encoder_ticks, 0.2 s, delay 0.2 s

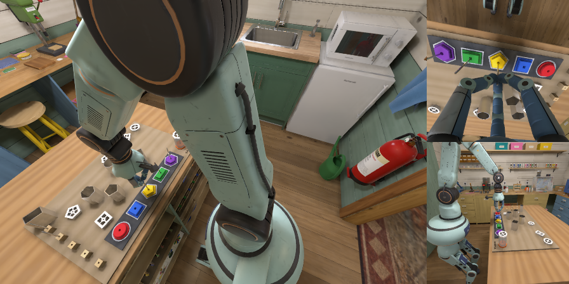R joints -1 5 129 -1 39 -67, 341 8 131, 0 0 -100, 35 94 0, 0, tips 0 -9 147, 7 4 147, -7 4 146. Torso joints 285. Base. Camera 2 141 669, 24 -57 -78, -92 -39 0
2032,2107,3513,2041,2489,1280,0,0,-9,147,7,4,147,-7,4,146,285,0,0,2048

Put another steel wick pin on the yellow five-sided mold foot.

2029,2121,3521,2034,2464,1289,0,0,-6,145,3,1,144,-2,2,144,285,0,0,2048
